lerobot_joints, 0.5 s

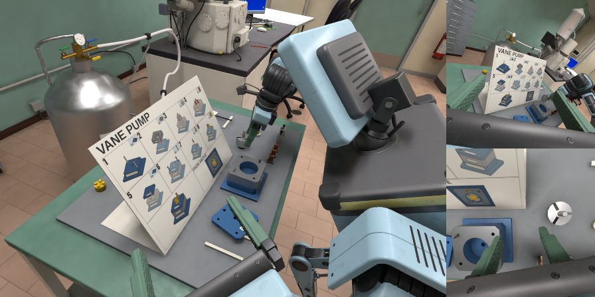R joints 139 34 -77 119 -82 97 76, 448 -99 118, 23 7 -97, 20 -98 -2, 59. L joints 46 70 54 115 -59 78 10, 389 417 331, 71 -68 -16, -62 -72 32, 110. Torso joints 281. Base. Camera 312 562 588, 25 -74 -62, -92 -38 9
{"right_j1.pos": 139.3, "right_j2.pos": 33.6, "right_j3.pos": -77.1, "right_j4.pos": 119.1, "right_j5.pos": -82.4, "right_j6.pos": 97.3, "right_j7.pos": 75.7, "right_grip.pos": 54, "left_j1.pos": 46.1, "left_j2.pos": 69.9, "left_j3.pos": 53.5, "left_j4.pos": 114.6, "left_j5.pos": -59.3, "left_j6.pos": 77.6, "left_j7.pos": 9.6, "left_grip.pos": 100, "t1.pos": 280.9, "forward.pos": 0.0, "left.pos": 0.0, "turn_left.pos": 0.0}

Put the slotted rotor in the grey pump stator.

{"right_j1.pos": 136.0, "right_j2.pos": 51.7, "right_j3.pos": -75.8, "right_j4.pos": 128.3, "right_j5.pos": -92.2, "right_j6.pos": 89.3, "right_j7.pos": 57.2, "right_grip.pos": 25, "left_j1.pos": 46.1, "left_j2.pos": 69.8, "left_j3.pos": 53.5, "left_j4.pos": 114.6, "left_j5.pos": -59.4, "left_j6.pos": 77.7, "left_j7.pos": 9.5, "left_grip.pos": 100, "t1.pos": 281.1, "forward.pos": -0.1, "left.pos": -0.2, "turn_left.pos": 0.0}
